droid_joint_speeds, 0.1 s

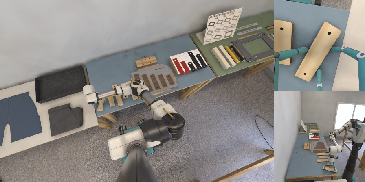R joints 59 -6 -91 82 59 -88 20, 446 227 15, 0 0 -100, 35 94 0, 77, tips 0 -45 200, 39 23 199, -39 23 199. Torso joints 498. Base. Camera 30 -19 1137, 34 -11 -93, -30 -95 0

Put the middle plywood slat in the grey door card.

[0.00, 0.00, 0.00, 0.00, 0.00, 0.00, 0.00, 0.59, 0.000, 0.093, -0.002, -0.023, -0.011, 0.000, 0.023, -0.011, 0.000, 0.000, 0.000, 0.000, 0.00]
